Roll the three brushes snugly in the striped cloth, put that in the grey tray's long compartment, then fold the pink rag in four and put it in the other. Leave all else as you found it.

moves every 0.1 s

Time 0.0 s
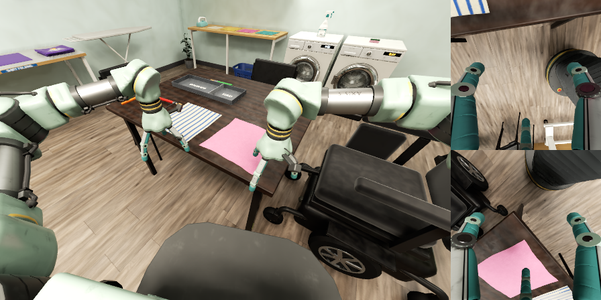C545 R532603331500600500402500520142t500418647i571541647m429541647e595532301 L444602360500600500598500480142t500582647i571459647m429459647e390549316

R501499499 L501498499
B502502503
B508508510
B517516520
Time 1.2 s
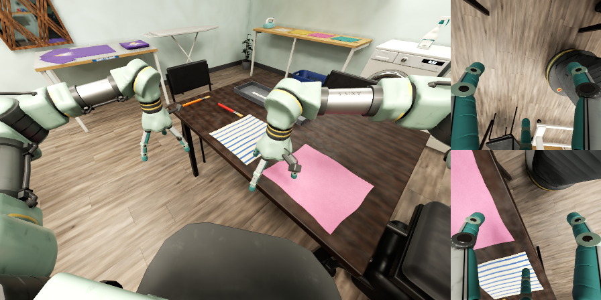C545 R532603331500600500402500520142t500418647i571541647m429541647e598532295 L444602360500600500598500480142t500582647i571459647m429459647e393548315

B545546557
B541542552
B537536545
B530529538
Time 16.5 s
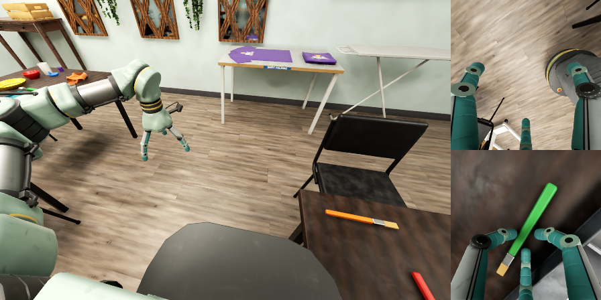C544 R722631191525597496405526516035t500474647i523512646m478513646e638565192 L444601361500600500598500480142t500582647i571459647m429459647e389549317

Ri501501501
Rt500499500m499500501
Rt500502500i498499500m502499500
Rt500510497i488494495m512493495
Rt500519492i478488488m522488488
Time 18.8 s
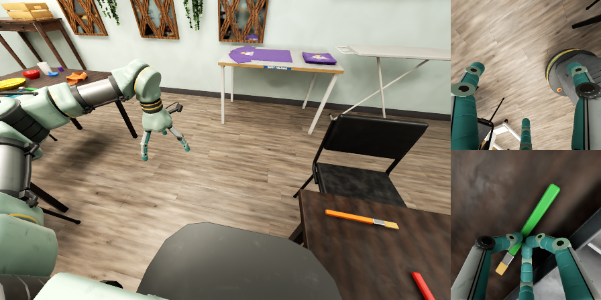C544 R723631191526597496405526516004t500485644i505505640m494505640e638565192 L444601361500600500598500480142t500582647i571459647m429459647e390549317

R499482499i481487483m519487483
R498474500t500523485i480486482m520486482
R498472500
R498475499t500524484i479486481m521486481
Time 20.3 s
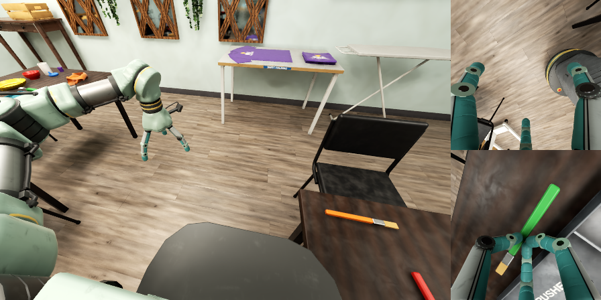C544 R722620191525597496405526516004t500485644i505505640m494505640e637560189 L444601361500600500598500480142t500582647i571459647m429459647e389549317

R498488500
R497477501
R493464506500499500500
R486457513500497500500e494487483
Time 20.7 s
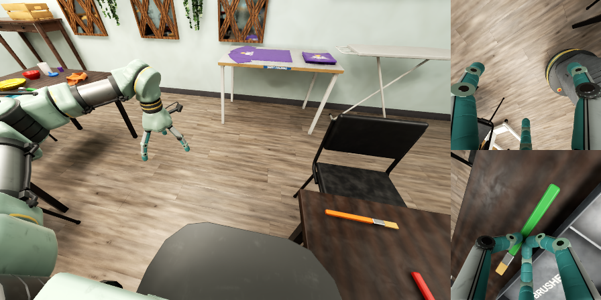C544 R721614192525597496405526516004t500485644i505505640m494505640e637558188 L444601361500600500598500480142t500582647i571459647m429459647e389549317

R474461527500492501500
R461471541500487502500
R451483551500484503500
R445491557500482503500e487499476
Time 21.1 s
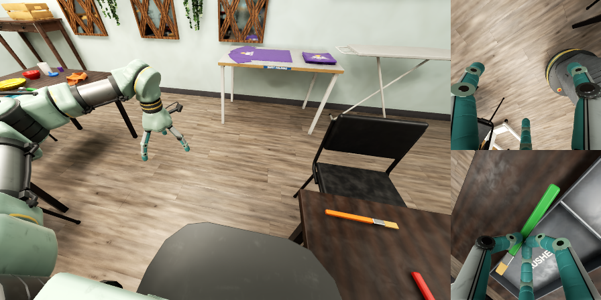C544 R710605205524597499403524503004t500485644i505505640m494505640e632555179 L444601361500600500598500480142t500582647i571459647m429459647e389549317

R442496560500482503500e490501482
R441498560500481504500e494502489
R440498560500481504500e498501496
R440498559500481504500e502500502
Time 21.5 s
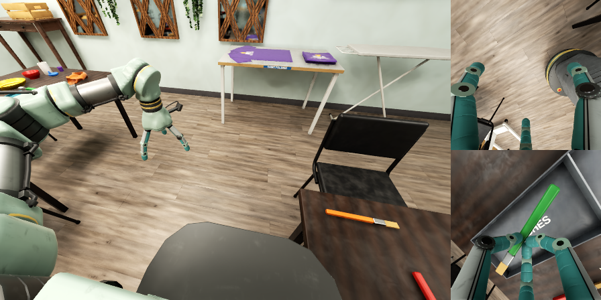C544 R692604224521598502404521483004t500485644i505505640m494505640e629555174 L444601361500600500598500480142t500582647i571459647m429459647e390548317

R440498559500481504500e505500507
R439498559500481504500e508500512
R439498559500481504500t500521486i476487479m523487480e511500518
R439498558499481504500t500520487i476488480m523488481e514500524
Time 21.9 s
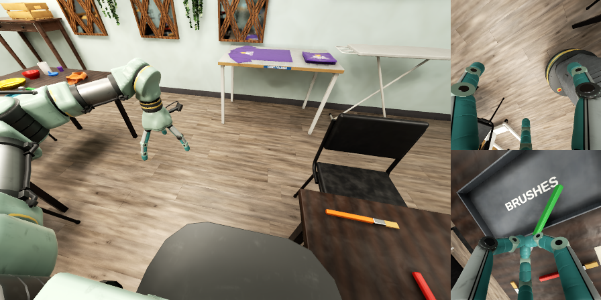C544 R673604243516598506409517463000t500492641i505502639m495501638e631555177 L444601361500600500598500480142t500582647i571459647m429459647e390548317

R440498555499482504500t500491506i509506508m491507508e516499529
R456498539499486503500t500498502i500501503m499502504e513499524
R474498522t500494503i508506506m492506506e507499515
Rt500497502m495504504e503500506
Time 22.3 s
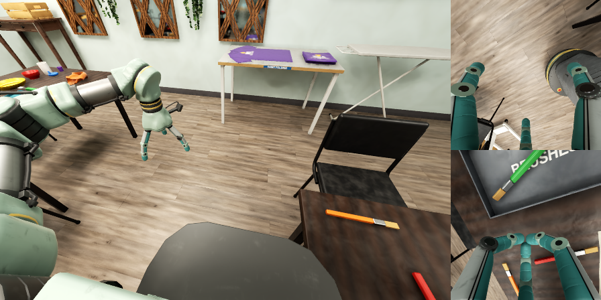C545 R660604255513599506414514450008t500487645i510505645m490506644e635555183 L444601361500600500598500480142t500582647i571459647m429459647e390548317

Rt500496502
hold
hold
R508500496500502501500t500498500i502501500m498501500
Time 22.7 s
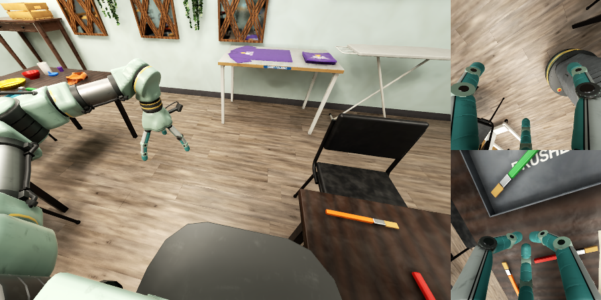C544 R659604256512599507414514450015t500484646i514508646m487508647e635555184 L444601361500600500598500480142t500582647i571459647m429459647e390548317

R517502491499505502500t500490500i509505500m490505500
R532505484498509503500t500482500i516509500m484509500
R543508479498512504500
R555510475498516506500
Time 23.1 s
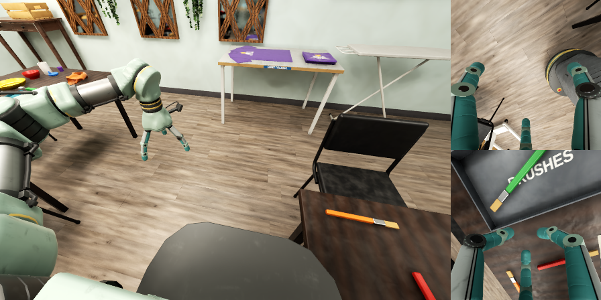C544 R669606251509600504410510458048t500467646i528516646m473516647e635554184 L444601361500600500598500480142t500582647i571459647m429459647e390548317

R561512473497518507500e509499520
R561513474498518507500e511501526
R554515477498516506500e512503528
R540519483499512504500
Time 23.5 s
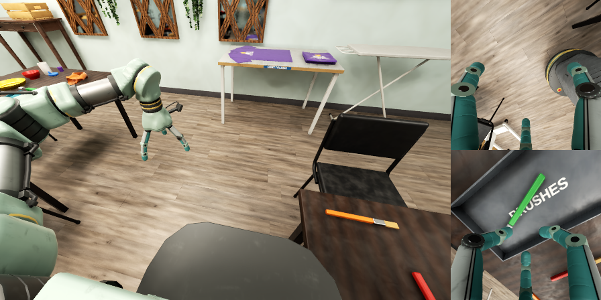C544 R688611243501600501403501476052t500466646i530517646m471517647e638554191 L444601361500600500598500480142t500582647i571459647m429459647e389548317

R526522489499508502500
R513523493
R505520496
R501513498
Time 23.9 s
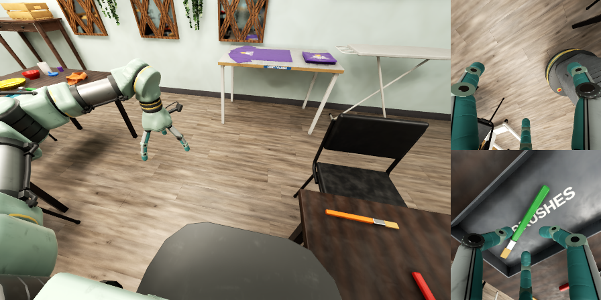C544 R693618241499600500402499481052t500466646i530517646m471517647e639555195 L444601361500600500598500480142t500582647i571459647m429459647e389548317

hold
R499501500
hold
hold
hold
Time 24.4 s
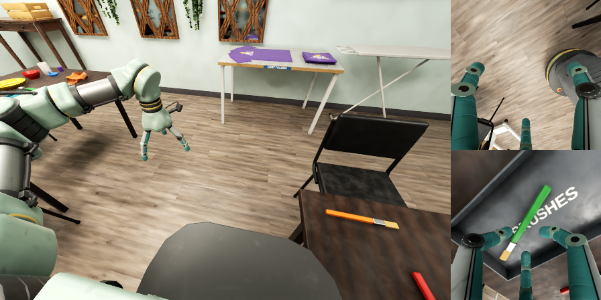C544 R693619241500600500402500481052t500466646i530517646m471517647e640555196 L444601361500600500598500480142t500582647i571459647m429459647e389548317

R499500499
R500502500
R500504500
R500505501
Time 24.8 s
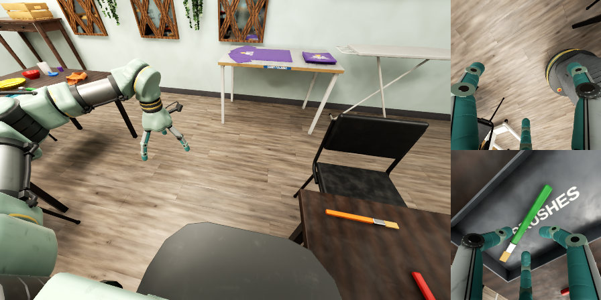C544 R693621242500600500402500481052t500466646i530517646m471517647e640555196 L444601361500600500598500480142t500582647i571459647m429459647e389548317

R500506501
R499506501
R499506501
R499506500
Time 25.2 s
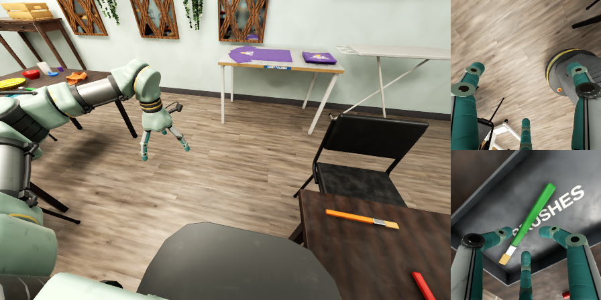C544 R693623242500600500402500481052t500466646i530517646m471517647e640555197 L444601361500600500598500480142t500582647i571459647m429459647e389548317

R500506500
R500506500
R500506500500501500500
R499505500
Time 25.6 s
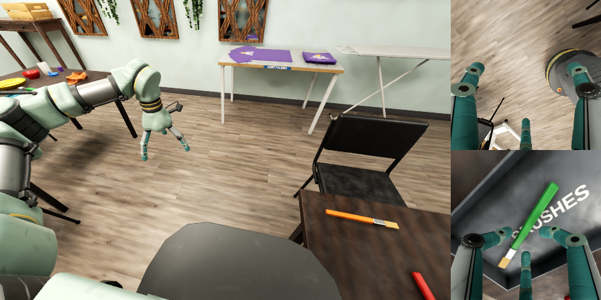C544 R694626242500600500402500482052t500466646i530517646m471517647e640556197 L444601361500600500598500480142t500582647i571459647m429459647e389548317

R499505500
R499505500
R499506500
R499506499
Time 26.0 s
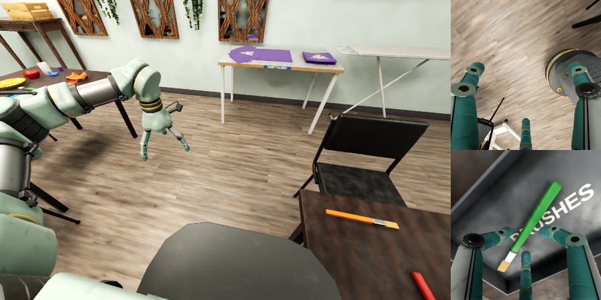C544 R694628242500600500402500482052t500466646i530517646m471517647e640556198 L444601361500600500598500480142t500582647i571459647m429459647e389548317

R499506499
R499505499
R499505500
R499505500
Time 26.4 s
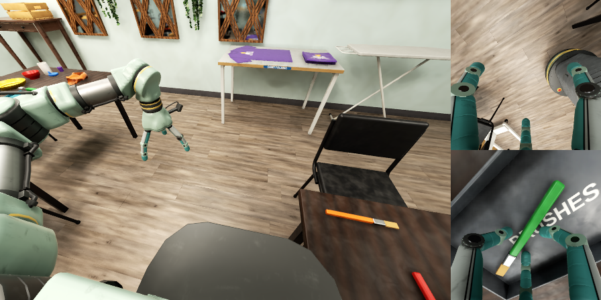C544 R694630242500600500402500482052t500466646i530517646m471517646e640556198 L444601361500600500598500480142t500582647i571459647m429459647e389548317

R499505499
R499498499
hold
Ri499501501m498501501
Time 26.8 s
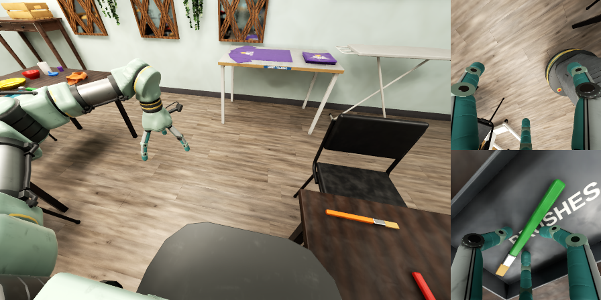C544 R694630243500600500402500482052t500466646i530517646m472517646e641556199 L444601361500600500598500480142t500582647i571459647m429459647e390548317

hold
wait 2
Rt500501500i497498499m502498499
R499499499500499499500t500509498i488493496m512493496
Rt500519494i476486489m525486489
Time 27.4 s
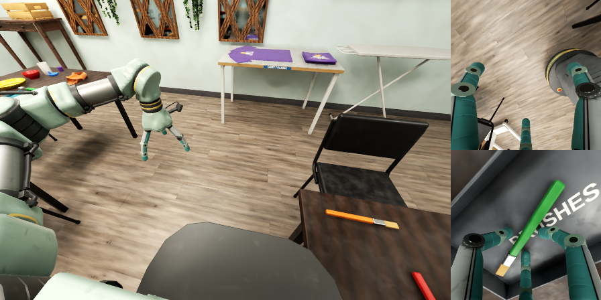C544 R694630242500600500402500482044t500469646i525515645m474515645e640556198 L444601361500600500598500480142t500582647i571459647m429459647e389548317

R499498498t500530486i466480478m535480478
Rt500495503i508504504m492504504
Rt500489505i521509510m479509510
Rt500488505i523510510m477510510
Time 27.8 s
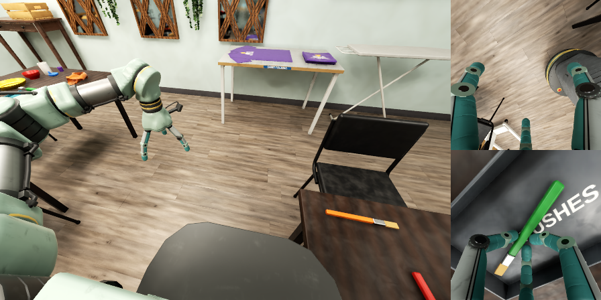C544 R694630242500600500402500481029t500474646i518511644m482511644e640556198 L444601361500600500598500480142t500582647i571459647m429459647e389548317

Rt500498501i507503503m493503503
Rt500502500i499499500m501499500
Rt500508497i491495497m508495497
Rt500511496i486492494m514492494
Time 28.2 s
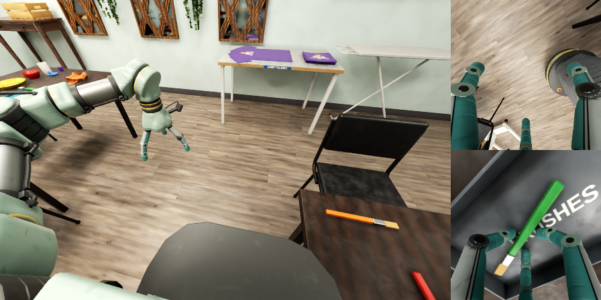C544 R694630242500600500402500481037t500473646i523513646m477513646e640556198 L444601361500600500598500480142t500582647i571459647m429459647e389548317

Rt500500501i500500501m500501500
R499498500t500499502i503502502m497502502
Rt500502500i497498500m503498500
Rt500511495i486492493m514492494
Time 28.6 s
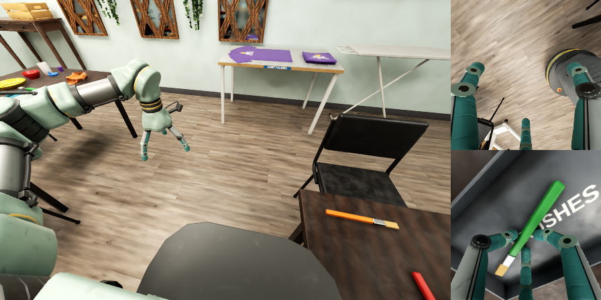C544 R694630242500600500402500481029t500477646i519511646m481511646e640556198 L444601361500600500598500480142t500582647i571459647m429459647e389548317

Rt500519491i476486486m523486487
R499499499t500524487i474484481m526484481
Rt500529482i474482476m526482476
Ri478483479m523483479
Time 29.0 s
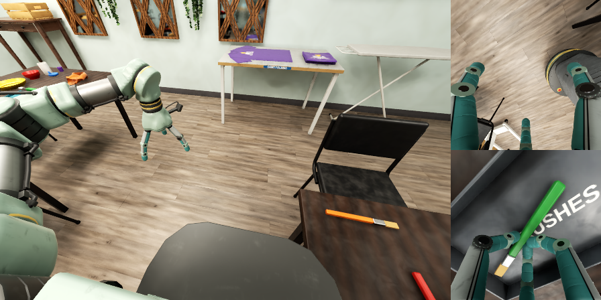C544 R694630242500600500402500481008t500481645i505507640m494507640e640556198 L444601361500600500598500480142t500582647i571459647m429459647e389548317

Rt500530482i477482478m524482478
Rm524482477
hold
hold
R499498500
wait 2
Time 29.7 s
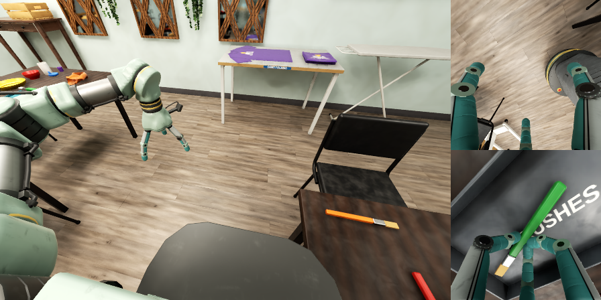C544 R694630242500600500402500481008t500482644i505508640m495508641e640556198 L444601361500600500598500480142t500582647i571459647m429459647e389548317

R499497500
R499491499
R499484499
R499477499
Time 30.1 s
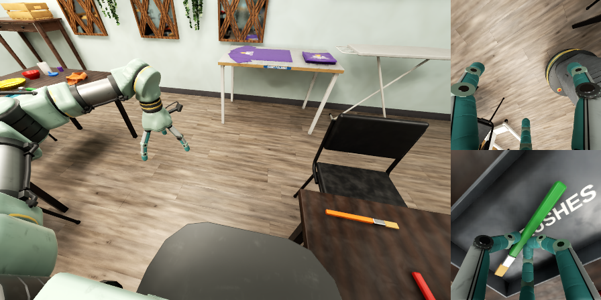C544 R694628242500600500402500481008t500482644i505508640m495508641e640556198 L444601361500600500598500480142t500582647i571459647m429459647e389548317

R499473499
R499474499
R499478499
R499486499
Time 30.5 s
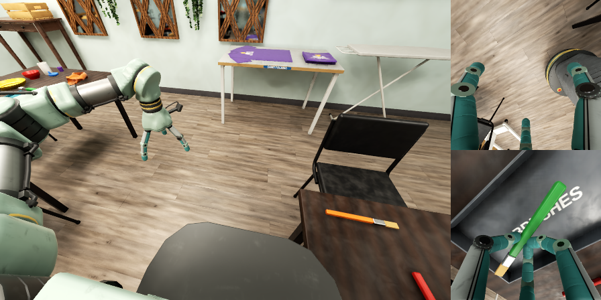C544 R694620242500600500402500481008t500482644i505508640m495508641e640555197 L444601361500600500598500480142t500582647i571459647m429459647e389548317

R499492499
hold
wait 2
R498498501
R494497509500498500500
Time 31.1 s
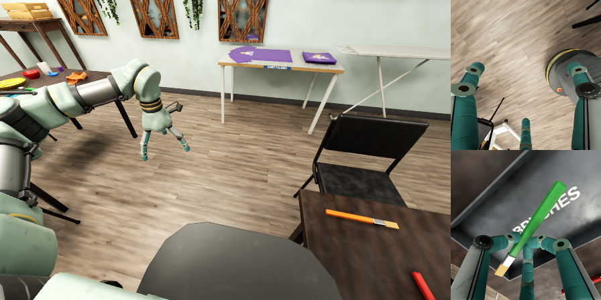C544 R694619242500600500402500481008t500482644i505508640m495508641e640554196 L444601361500600500598500480142t500582647i571459647m429459647e389548317

R488494525500494500500
R477491546500489500500
R464487569500483500500i476481477
R447482590500477500500
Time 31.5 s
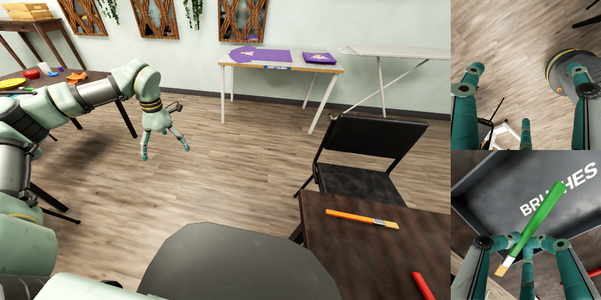C544 R686617257500600500405500469008t500482644i504508640m494508641e641554201 L444601361500600500598500480142t500582647i571459647m429459647e389548317

R429477604500472500500
R410472610501467500500
R395469606501464500500
R384466596501463500500
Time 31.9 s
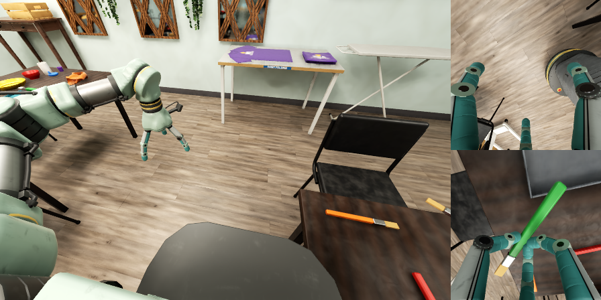C545 R659609292501600500422500437008t500482644i504508640m494508641e644555219 L444601361500600500598500480142t500582647i571459647m429459647e389548316

R379466581500463501500
R379467565500464501500e489498580
R384469548500466501500e485499576
R393472533500469501500e482502570
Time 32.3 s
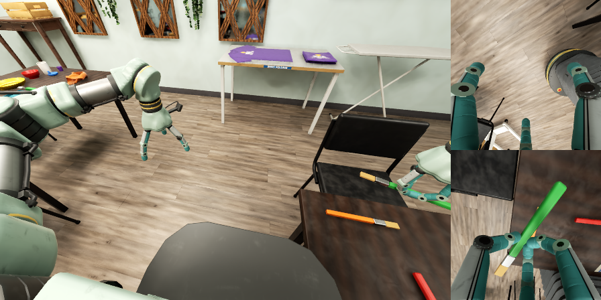C545 R621599313500600500452500412008t500482644i504508640m494508641e642554244 L444601360500600500598500480142t500582647i571459647m429459647e389548316

R406475521500473501500e480501561
R423480511500477501500e481502551
R440484505500482500500e483501540
R459489501500487500500
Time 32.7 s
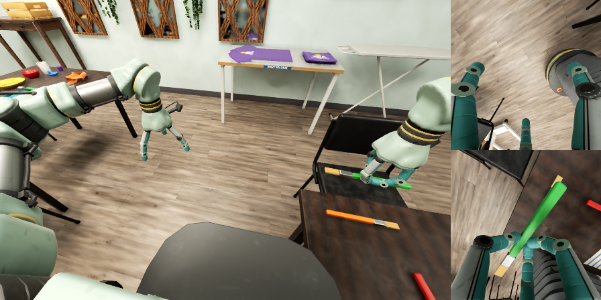C545 R597593317500600500475500403008t500482644i504508640m494508641e636554261 L444601360500600500598500480142t500582647i571459647m429459647e390548316

R477493500
R490496499
R497498499500499501500
hold
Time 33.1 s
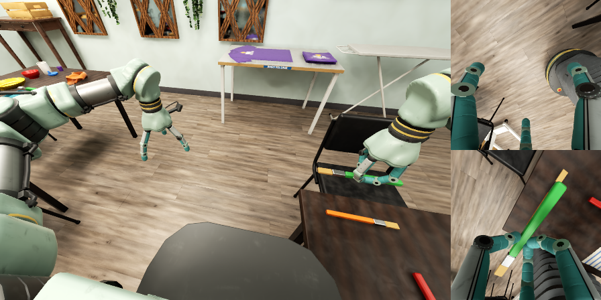C545 R593592317500600500480500402008t500482644i504508640m494508641e634554264 L444601360500600500598500480142t500582647i571459647m429459647e390548316

hold
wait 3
R501499499
hold
hold
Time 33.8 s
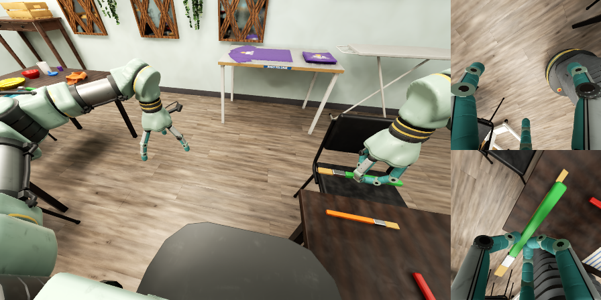C545 R593592317500600500480500402008t500482644i504508640m494508641e634554264 L444601360500600500598500480142t500582647i571459647m429459647e389548316

hold
hold
B499501497
B498502489
B496505477
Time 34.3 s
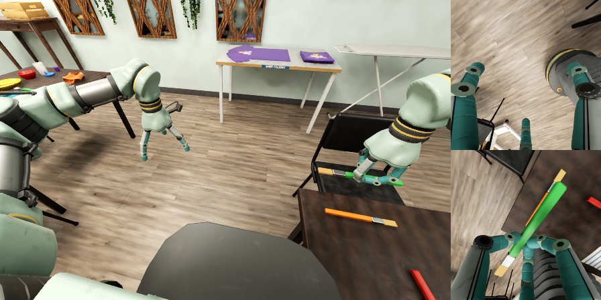C545 R593592317500600500480500402008t500482644i504508640m494508641e634554265 L444601360500600500598500480142t500582647i571459647m429459647e389548315

B494507464
B492510453
B490512444
B488514435
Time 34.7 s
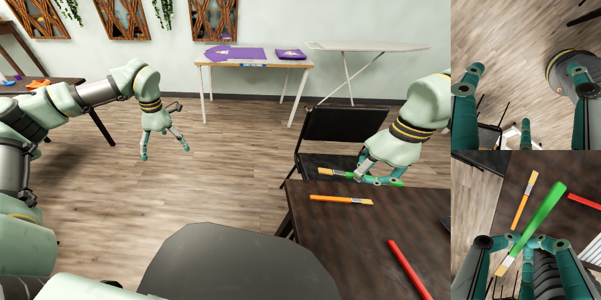C545 R593592317500600500480500402008t500482644i504508640m494508641e634554267 L444601360500600500598500480142t500582647i571459647m429459647e388548314

B487515428
B487516423
R500499499 B487517419
B486518417
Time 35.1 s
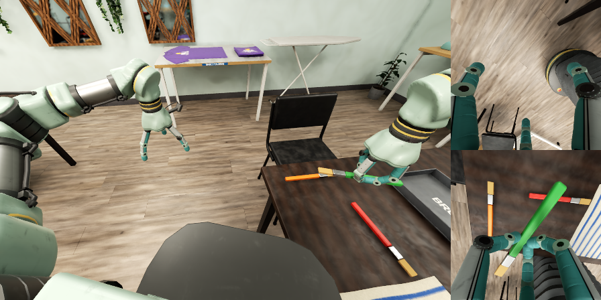C545 R593592317500600500480500402008t500482644i504508640m494508641e634554269 L444601360500600500598500480142t500582647i571459647m429459647e388548313

B486518417
B486517419
B487516423
B488515428
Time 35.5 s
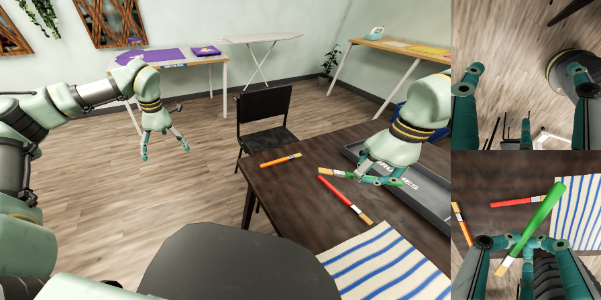C545 R593592317500600500480500402008t500482644i504508640m494508641e634554268 L444601360500600500598500480142t500582647i571459647m429459647e388548314

B489514436
B490512444
B492510454
B494507465
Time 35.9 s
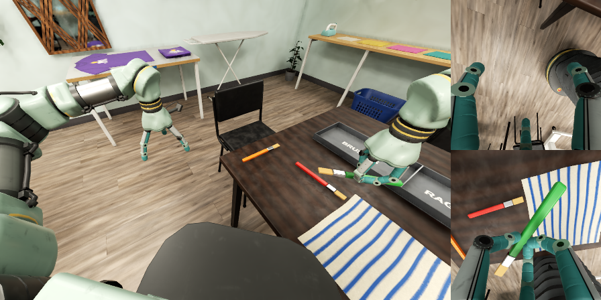C545 R593592317500600500480500402008t500482644i504508640m494508641e634554266 L444601361500600500598500480142t500582647i571459647m429459647e389548315

B496505477
B498502489
B499500492
B500498487
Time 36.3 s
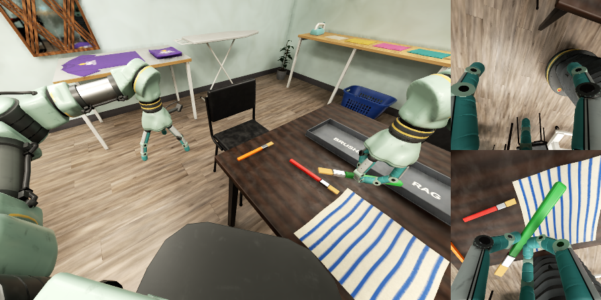C545 R593592317500600500480500402008t500482644i504508640m494508641e634554265 L444601360500600500598500480142t500582647i571459647m429459647e389548316

B499498475
B499497462
B499495451
B499494441
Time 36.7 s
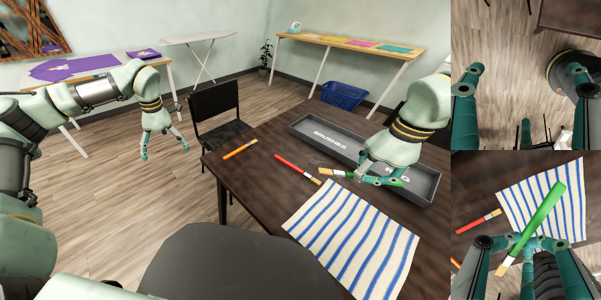C545 R593592317500600500480500402008t500482644i504508640m494508641e634554267 L444601360500600500598500480142t500582647i571459647m429459647e388548314

B499494433
B498494426
B498493422
B498492419
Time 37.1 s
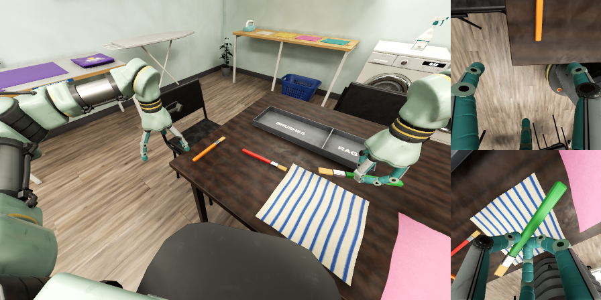C545 R593592317500600500480500402008t500482644i504508640m494508641e633554268 L444601360500600500598500480142t500582647i571459647m429459647e387548313

B498492417
B498492417
B498493420
B498493425
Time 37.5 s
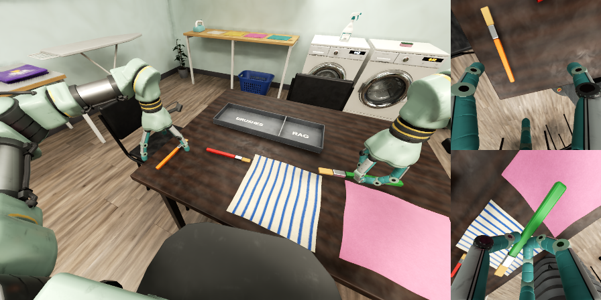C545 R593592317500600500480500402008t500482644i504508640m494508641e632554268 L444601360500600500598500480142t500582647i571459647m429459647e386548313

B498494431
B499494438
B499495447
B499496458
